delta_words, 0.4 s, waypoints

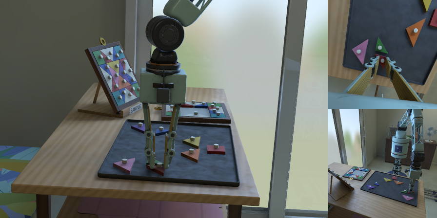R 9 494 1391, 0 100 0, 100 0 4, 25. Camera 1293, 1 25 97, 100 -4 0

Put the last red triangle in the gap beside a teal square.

R right 0 tipaway 0 close 14
